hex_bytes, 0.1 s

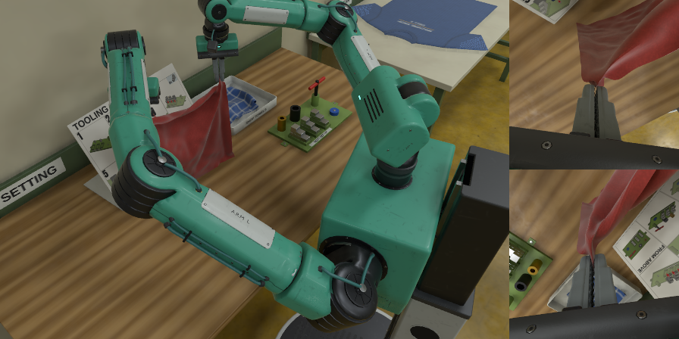R -106 679 1095, 0 100 0, -99 0 -14, 3. L -286 673 869, -1 100 0, 100 1 6, 2. Base. Camera 1023, 0 69 72, 100 1 0

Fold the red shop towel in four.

82E807897800800800F2979D847894800800800FD0800800800
